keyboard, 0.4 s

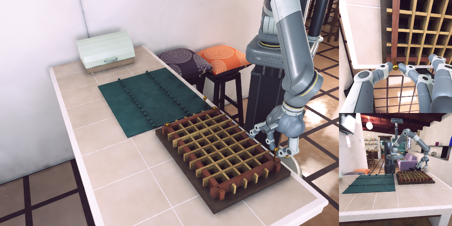R 331 670 699, -6 99 9, -44 -11 89, 11, tips 0 -18 176, 30 94 176, 0 16 178, -30 94 176. Base. Camera 794, -4 58 81, 100 6 0

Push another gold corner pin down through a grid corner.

> f27 x11
